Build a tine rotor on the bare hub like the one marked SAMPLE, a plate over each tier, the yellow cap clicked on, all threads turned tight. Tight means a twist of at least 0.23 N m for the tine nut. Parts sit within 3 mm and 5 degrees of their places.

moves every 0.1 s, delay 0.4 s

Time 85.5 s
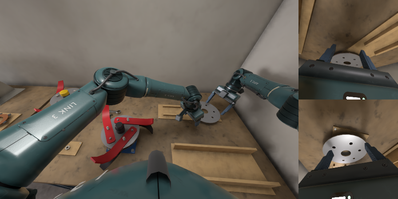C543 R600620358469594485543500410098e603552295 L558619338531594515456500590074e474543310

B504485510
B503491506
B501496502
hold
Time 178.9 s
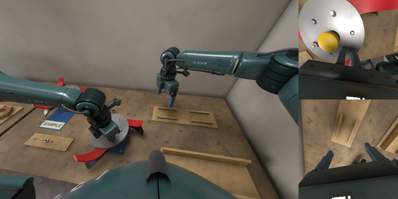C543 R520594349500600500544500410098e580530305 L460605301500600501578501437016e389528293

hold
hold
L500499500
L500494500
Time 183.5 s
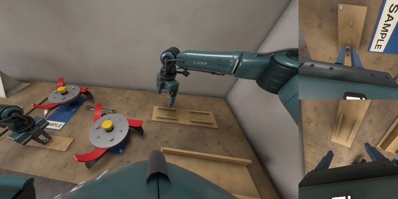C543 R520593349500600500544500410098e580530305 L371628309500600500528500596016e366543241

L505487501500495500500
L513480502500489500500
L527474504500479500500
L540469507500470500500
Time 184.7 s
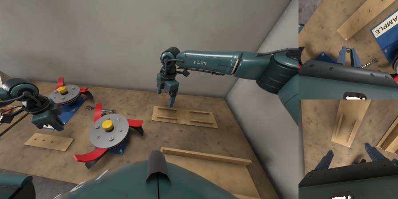C543 R520593349500600500544500410098e580530305 L405601315500600500439500579016e367539252

L556490509501455499500
L556496508501455499500e530485546
L555500508500456500500e534484545
L552504508500458500500
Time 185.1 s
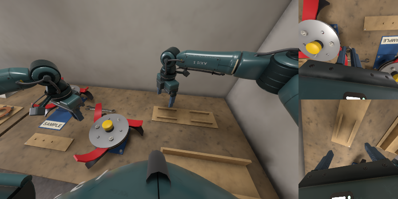C543 R520593349500600500544500410098e580530305 L430591319499600500403499524016e373532271

L544513507501464499500
L533520505501473499500
L518519503501484499500
L507514501500493500500
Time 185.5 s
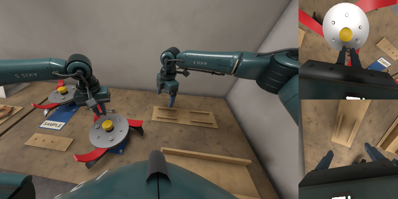C543 R520594349500600500544500410098e580530305 L453591322499600499408499460016e387526291

L502509501
L501505500500499500500
hold
hold
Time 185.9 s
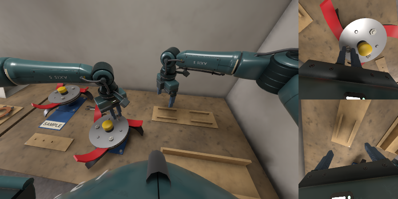C543 R520594349500600500544500410098e580530305 L463598324500600500422499437016e395528298

hold
L499501501
L498502502
L498503502
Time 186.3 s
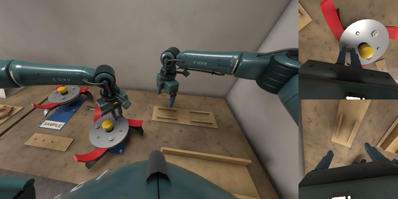C543 R520594349500600500544500410098e580530305 L463599324500600500423499436016e395529298

L498503502
L498503503
L497502503
L498503502
L499505501
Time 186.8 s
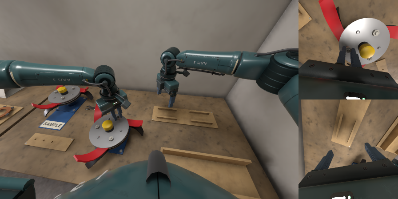C543 R520594349500600500544500410098e580530305 L462600325500600500423499436016e395529298

L500506500
L500505500
L500505500
L500505500
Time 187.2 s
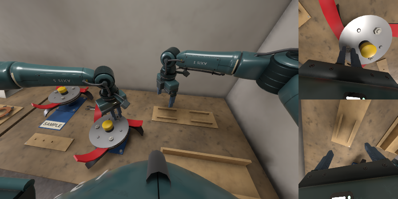C543 R520594349500600500544500410098e580530305 L461602326500600500423499436016e395530298

L500504500
hold
hold
L500503499500523500500
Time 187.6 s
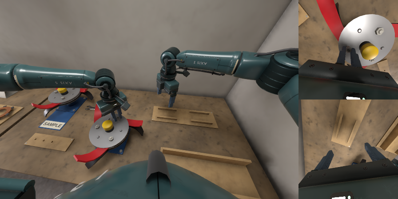C543 R520594349500600500544500410098e580530305 L461604326500600500423499436016e395531298

L501502500500546500500e500498500
L501502500500555500500
L500501500500556500500
L500501499499555500500
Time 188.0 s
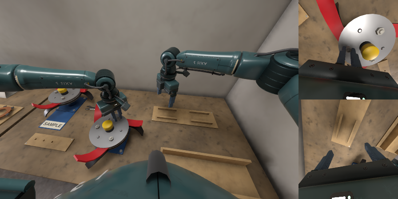C543 R520594349500600500544500410098e580530306 L461604326500600500415500447016e395531298

L500500499499555501500e501499501
L500500499500555501500
L500500499500555501500
L499500499499555501500
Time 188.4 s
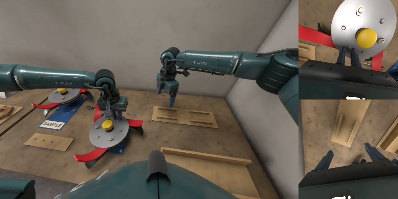C543 R520593349500600500544500410098e580530305 L462604326500600500403500525016e395531298

L499500499499555501500e500499500
L499500499500555501500
L499500500500555501500
L499500500499555501500e500499500
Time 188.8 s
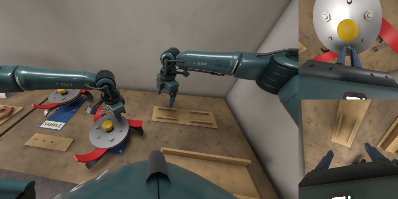C543 R520594349500600500544500410098e580530305 L462604326500600500453500588016e395532298

L499500500499555501500
L498500500500555501500
L498500500500555500500e499499499
L498500500500554501500
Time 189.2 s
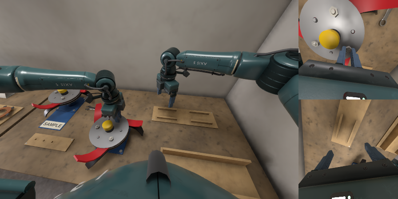C543 R520594349500600500544500410098e580530306 L462604325500600500534500594016e395532298

L499500500500554501500
L499500501499555501500
L499500501499555501500e500497500
L499500501500555500500
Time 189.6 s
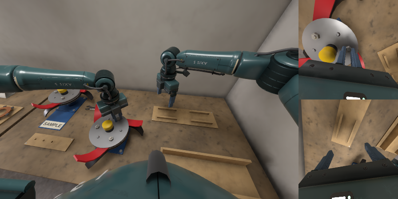C543 R520593349500600500544500410098e580530306 L462604325500600500592499539016e394532298

L499500501500551500500
L499500501500533501500
hold
hold
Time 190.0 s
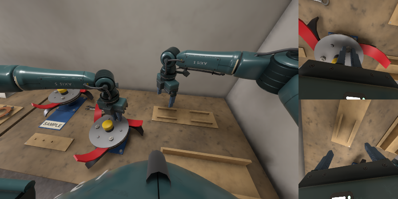C543 R520593349500600500544500410098e580530306 L461604325501600500592499460016e394531298

L500500501500500500500
hold
hold
L500500501500500500510
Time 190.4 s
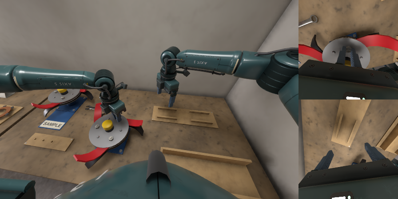C543 R520593349500600500544500410098e580530306 L461604325500600500576500435016e394532298

L500500501500500500509
L500500500
hold
L500500499500496500500
L500500500500475500500
L500500500500454500500e500497500
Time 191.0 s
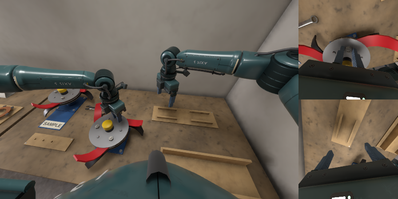C543 R520593349500600500544500410098e580530305 L461604325500600500576500435025e394532298

L500500500500445500500
L501500500501443500500
L501500500501442500500
L500500500500442500500e500498500
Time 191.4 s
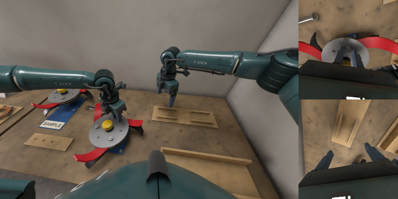C543 R520593349500600500544500410098e580530305 L461604325500600500590500456025e394531298

L500500500500442499500
L500500500501442500500
L500500500501441500500
L500500500500441500500e500497500
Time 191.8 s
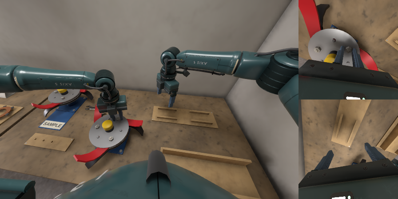C543 R520593349500600500544500410098e580530305 L461604325500600500592500540025e394531298

L500500500500442499500
L500500500501442500500
L500500500501442500500
L500500500500443500500e500497500
